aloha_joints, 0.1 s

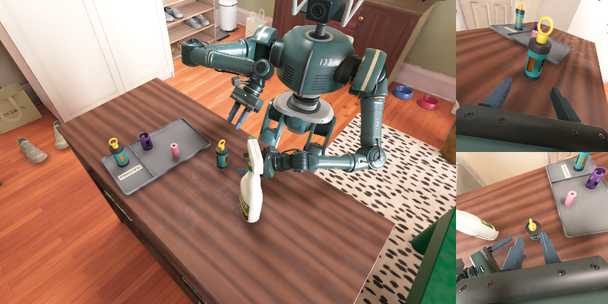R joints 101 38 -86 129 -116 106 103, 443 -153 189, 61 -22 -76, -33 -94 1, 31. L joints 43 22 -55 94 -95 43 -40, 485 -86 43, 17 -92 -37, -98 -18 -1, 73. Torso joints 429. Base. Camera 1061 152 800, -59 -31 -75, -47 88 0
[0.756, 0.391, -0.957, 1.639, -1.652, 0.745, -0.705, 0.66, 1.765, 0.671, -1.496, 2.244, -2.018, 1.847, 1.805, 0.28, 0.429, 0.000, 0.000, 0.000]

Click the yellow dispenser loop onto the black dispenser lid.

done
